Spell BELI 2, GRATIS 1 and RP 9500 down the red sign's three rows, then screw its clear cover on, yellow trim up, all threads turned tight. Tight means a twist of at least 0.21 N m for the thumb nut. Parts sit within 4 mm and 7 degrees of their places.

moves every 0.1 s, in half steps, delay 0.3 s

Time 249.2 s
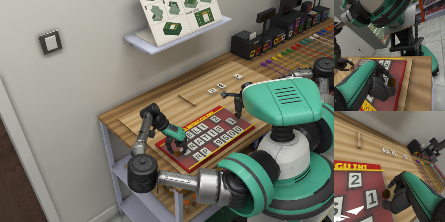C538 R574750557500600499485501599023t515520624i515574625m507543574r490540566l479539559e665695546 L500749498500600500400500497022t515479625i515427626m506457573r490460565l479461559e472698417

R500498500501396502500 L501500497500402500500t500498500
R501500502501400502500 L502500499501404502500
R501500502499402503500 L500498500503406501500e510490451
R499498503499402503500 L500498500502406499500
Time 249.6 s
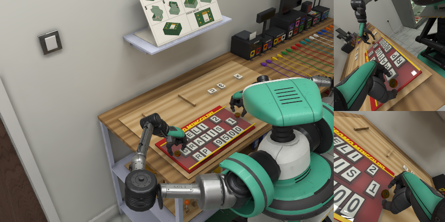C538 R574749557501600500421501561023t515520624i515573625m507543574r490540566l478539560e679704536 L500748497500600499428499431024t515480624i515426626m506457574r490460566l479461559e473697399

R498498501501404502500 L500498500500408500500
R498500501501404502500 L500504500500408500500
R498500501500402500500e442470542 L499504503501406502500
R500500500500398500500 L499508503501406502500e489486556
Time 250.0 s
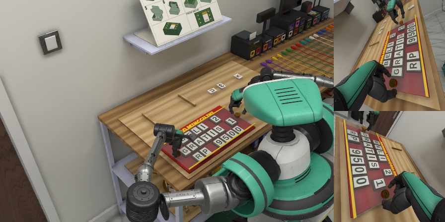C538 R574749557500600500400500493023t515520624i515573625m507543574r490540566l478539560e677703538 L500748497500600500488500401023t515480624i515426626m506457574r490460566l479461559e475695392

R500500500501394502500e417468543 L498510501501410502500t500499500i500502500e491484575
R497504499500390500500 L498514501500426500500t500497499i500504499
R497502499502390499500 L498510501501446502500t500499500i500502500
R500510496502396499500e411488526 L499512498498468501500t500497499i500504499
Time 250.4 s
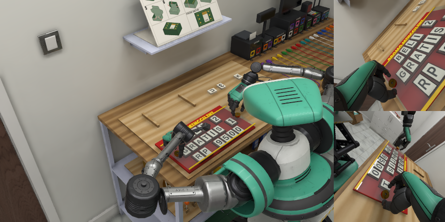C538 R574749557500600500431500428023t515520624i515573625m507543574r490540566l478539560e663697547 L500750497501600500553500415023t515480624i515426626m506457574r490460566l479461559e473693402

R499512498502404499500i500499500e422488517 L500504500498486501500t500493499i500508499m500500498r500499498l500500499
R500514500502422499500t500502500i500497500e439494511 Lt500500501i499500500m500500501r500499500l501500500
R500514500502444499500t500499500i499500500e457500507 Lt500502501
R500510500502468499500t500503500i500497500e475498503 Li500495501r500500501l500500501
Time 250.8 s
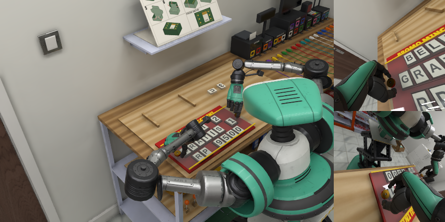C538 R573750557500600500493500400023t515520624i515573625m507543574r490540566l478539560e648694552 L500752498500600501578501437020t515478624i515429625m506457574r490460566l479461559e473691410

R500504500500486500500t500510499i501490498m500500498r500500498l501500498 Lt500504500
Rt499501500i500499500m500500501r501500500l501500500 Li500498500
hold
Ri499505501r500500501l500500501 Lt499501500
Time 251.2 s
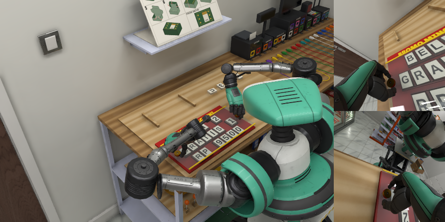C538 R573753557500600500536500407022t515521624i515572625m507543574r490540566l478539560e638694554 L500752498500600500579500439018t515476624i515430625m506457574r490459566l479461559e473690411

hold
Ri500499500
Rt500506500i500495500 Lt500494500i500506500
Rt500510501 L499502498t500495500
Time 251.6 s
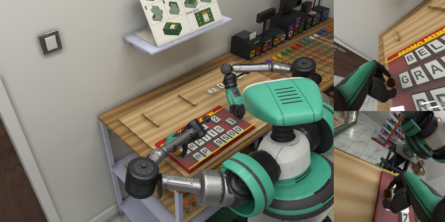C538 R573753557500600500538500407020t515522624i515571626m507543574r490540566l479539560e638694554 L500752498500600500579500439021t515478624i515428625m506457575r490459566l478461560e473690411

Rt500506500i500495500 Lt501491498i501508498m500500498r500500499l501500499
R500500500500502500500t500499500i500494500 Lt501484496i502516496m500500497r500500497l501500497
Rt501505498i501494498m500500499 L500502500500502500500t502480494i503518494m500500497
Rt502513496i502487496m500500497r500500497l500500498 Lm500500497r500500497
R501500502500510500500t502522494i503481494l501500497 L500502500500510500500t502482495m500500497r500500497l500500497
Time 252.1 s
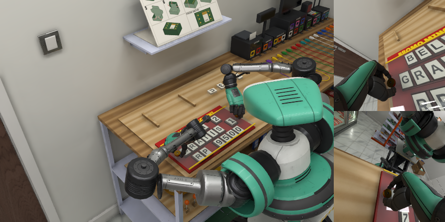C538 R573753557500600500538500407013t514527625i515567626m507543574r490540566l479539560e638694554 L500752497500600500579500439013t515474624i515434625m506457574r490459566l479461559e473690411

R501500502500524500500i503482494m500500497r500500497 L500502500500524500500m500500497
R501498502500546500500t503520494i503482494m500500497r500500497l501501497 L500502500497546499500m500500497r500500497
R503498501500568500500i503481493m500500497r500500497 L502502499497568499500m500500497r500500497l501499498
R503500501500584500500m500500497l500500498e565504487 L502502499500584500500
